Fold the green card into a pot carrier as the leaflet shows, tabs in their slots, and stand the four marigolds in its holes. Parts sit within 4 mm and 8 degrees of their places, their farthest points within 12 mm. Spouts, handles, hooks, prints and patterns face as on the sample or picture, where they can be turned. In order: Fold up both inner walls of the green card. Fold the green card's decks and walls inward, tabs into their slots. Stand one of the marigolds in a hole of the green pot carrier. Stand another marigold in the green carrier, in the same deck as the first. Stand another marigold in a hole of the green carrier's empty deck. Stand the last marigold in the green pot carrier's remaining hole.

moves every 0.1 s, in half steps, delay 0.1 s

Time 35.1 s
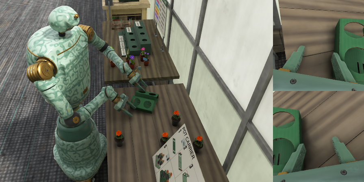C540 R497775527576563484468514406060e409743479 L518776592570563466468485406059e435726666

R495492465 L517488531e513474518
R508474466 L526468522e520472517
R531450474 L540444502e535474506
R545436482 L548432485e545480496
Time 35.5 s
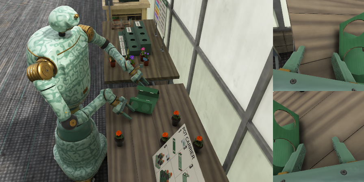C540 R497772520576564484468514406060e409742473 L522773597570563467468486406060e439721669

R535452492 L534452485e532488492
Le511496497
hold
hold
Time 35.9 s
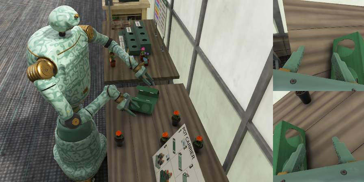C540 R503764518575564484468514406060e413740474 L528765595570563467468486406060e443719668

R512490522511508497500 L494488466486496506500
R522482546525514494500 L486480434475490512500
R521492553532516492500 L482492435471486516500
R512510548534518494500 L479514455471482516500
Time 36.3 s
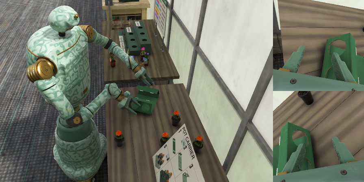C540 R506762524576563487463526411060e414741481 L526763587568563463474474407060e444724663

R505524544532518495500 L480526466471482516500e475542471
R503532540531518497500 L481530473473484516500e475538471
R502534532530514498500 L485530478476486516500
R502532527527512498500 L487528479479488516500
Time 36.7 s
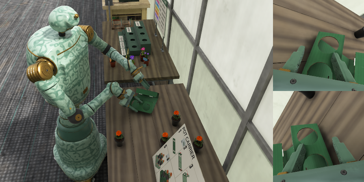C540 R508767533577564492453547425060e413743488 L522768580565563458489453412060e439732657

R500526520518508498500 L488524483486492512500
R500520517510506501500 L490518487494494506500
R500512508504502501500 L493508493499498501500
L497502497
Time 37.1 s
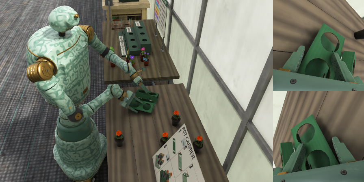C540 R508773537577564495449556434060e412743491 L520772576563564456498445417060e437735654

R500500500
hold
hold
R501500501500502500500 L499498496506498500500
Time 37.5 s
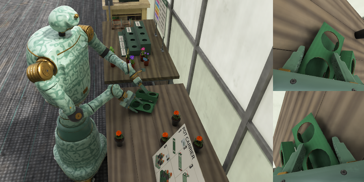C540 R508773537577564495449556434060e412743491 L520772576563564456498445417060e437734654

R500500503503502500500 L496496490513496498500
R500500503 L494496486516496498500
L493496487516494498503
L490500487514490500500
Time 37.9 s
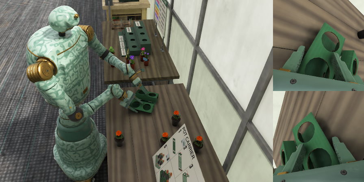C540 R508773538577564496449557435060e412743491 L519772574565567465500454411063e438738649

L490502490514486503500
L491500492509490503500
hold
L499500499
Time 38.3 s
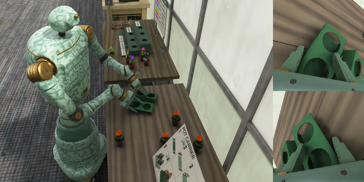C540 R508773538577564496449557435060e412743491 L518772572567570473506460409063e437741644

hold
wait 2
L500502497
L499502496
L499504496
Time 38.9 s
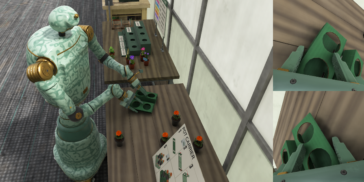C540 R508773538577564496449557435060e412743491 L518772572567570473506459409063e437741644

L499504496
hold
hold
L499502496
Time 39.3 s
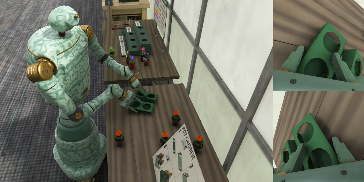C540 R508773538577564496449557435060e412743491 L518772572567570474506460409063e437741643

L499506496
L500508497
L500510497
L500512497
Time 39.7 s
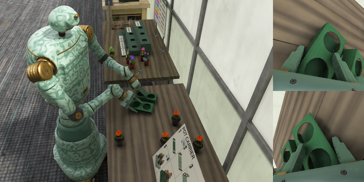C540 R508773538577564496449557435060e412743491 L518773571567569473506459409063e437741643

L500514497
hold
L500512500
hold
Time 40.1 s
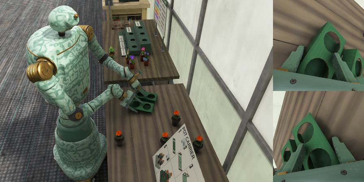C540 R508773538577564496449557435060e412743491 L518774571567569473505458409063e436742643

hold
R501498501493494502500 L501508501490498507500
R504494504486490503500 L503504503478496512500
R506492511482496507500 L504500504472496515500
R503492517482506510503 L504494504471496513500
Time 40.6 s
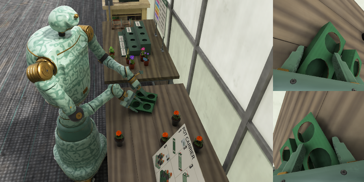C540 R509772538576565494451552430060e414742493 L518774572564569466509449414063e437740646

R500496520486512512500 L501492504469496512500e495490520
R499500518490514510500 L501492504469496512500
R499500510496510507500 L501492504469496512500
R499500504 L504492504470496510500
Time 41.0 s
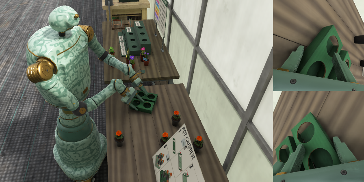C540 R509772542570569483442541430063e417741503 L519773573559566454517433427063e436737651

L501494501480498506500
hold
hold
L499500499
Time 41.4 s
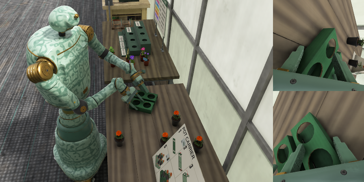C540 R509772542569570482441540430063e417741503 L520772573557562447521426436063e436736653

R501500501501502499500
R501498499504504499500
R499498496507506498500
R499500496
hold
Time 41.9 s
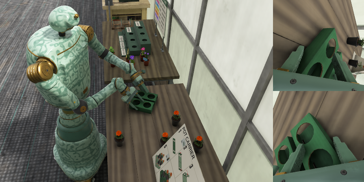C540 R509771541569570482439542433063e416741503 L519772573557562447521426436063e436736653

R500500500501502499500
hold
hold
R500500500
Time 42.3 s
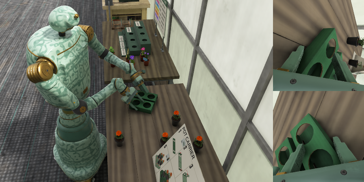C540 R509772541569570482439543434063e416741503 L519772573558562447521426436063e436736653

hold
R500502500
hold
hold
R499502499
R500502497
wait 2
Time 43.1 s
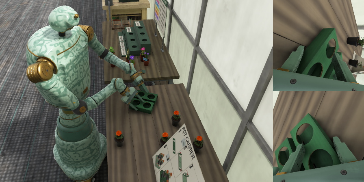C540 R509772541569570482439543434063e416741503 L519772573557562447521426436063e436736653

hold
R500502500
R500504500
R500508500
R500510500
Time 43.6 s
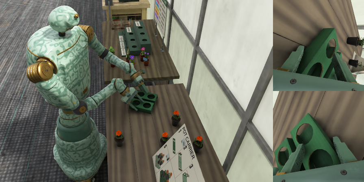C540 R509772541569570482439543434063e416741503 L519772573557562447521426436063e436736653

R500512500
R501514499
R501512499
hold
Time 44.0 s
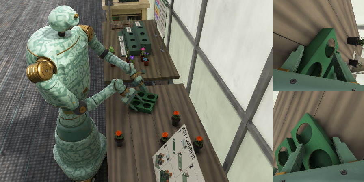C540 R509773541570569482440545434063e416741502 L519772573558562447521426436063e436736653

hold
R497484489499500504503e503500491 L503478508500500500503
R494460477497498503505 L506456520500500500505
R495436462496496501500 L509442531
R498436448493494502500 L509440542500500500503
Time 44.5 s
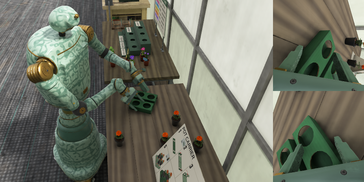C540 R508768538570569482440543433068e416742499 L520766576558562447521426436068e438732657

R513454426487488502500 L512454562e505448555
R528474408483480500500 L514472580e495438562
R535484398480476500500 L513482585e494432561
R534484396480476500503 L511486578500500500503e495432554
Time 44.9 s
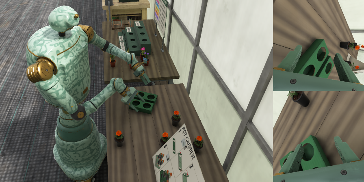C540 R512759519571568484449534421068e418739484 L523757592557563447521426436071e438720670

R532486398480476500500 L508490561e498446540
R532486398480476500500 L506492542e496462527
R534486396480476500500 L505496521
R534484396480476500500
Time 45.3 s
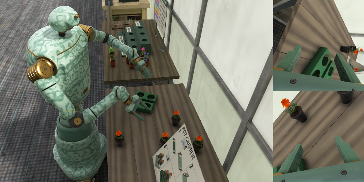C540 R519756500574566486462523410071e419732465 L525756602558563447521426436074e437711676

R532486398482478502500
R532486400482478502500
R532486403482478499503
R528488408483478500500
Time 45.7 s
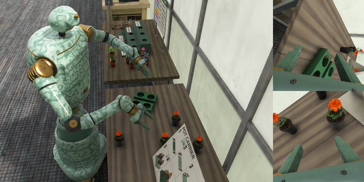C540 R526753479575565489478509403073e420722451 L525756602558563447522426436074e437711676

R520490428486482500500
R515492450490488499500
R507496476494494500500 L499500501
hold
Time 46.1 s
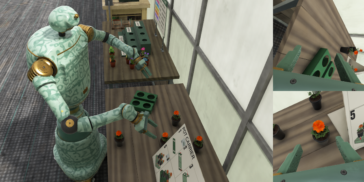C540 R530752465576564492489500401074e420716446 L525756602558563447522426436074e437711676

hold
hold
hold
R516520498
R531538497
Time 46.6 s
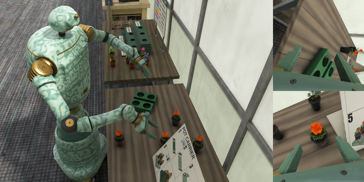C540 R531752465576564492489500401074e420716446 L525756602558563447522426436074e437711676

R540548497
R541548498500500500497
R538544498
R535538498500500500497
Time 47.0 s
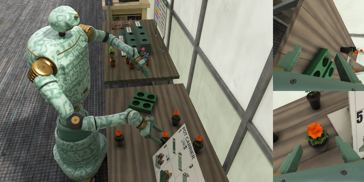C540 R539762464576565492489500401071e428717454 L525756602558563448522427436074e437711676

R531532497
R527524495
R516514498
hold
